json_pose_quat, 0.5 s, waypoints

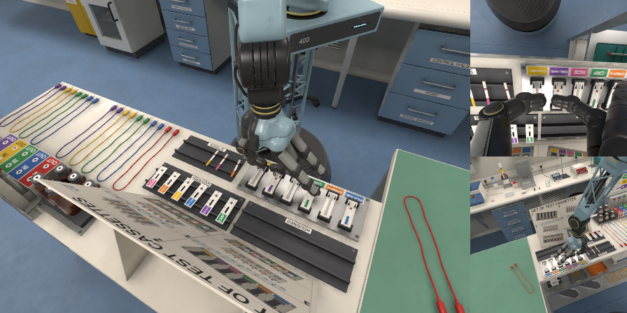R 465 -326 49, 6 4 -100, 79 60 8, 7, tips 0 -16 158, 30 122 159, 0 14 160, -30 125 157. Camera 818 -538 565, -62 22 -75, 40 92 -5
{"arm": {"position": [0.465, -0.326, 0.049], "rotation": [0.019, 0.444, 0.895, 0.033], "gripper": 0.007, "thumb": [0.000, -0.016, 0.158], "index": [0.030, 0.122, 0.159], "middle": [0.000, 0.014, 0.160], "ring": [-0.030, 0.125, 0.157]}}

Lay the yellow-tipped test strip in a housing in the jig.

{"arm": {"position": [0.344, -0.416, 0.044], "rotation": [0.017, 0.445, 0.895, 0.031], "index": [0.030, 0.125, 0.156], "ring": [-0.030, 0.124, 0.157]}}
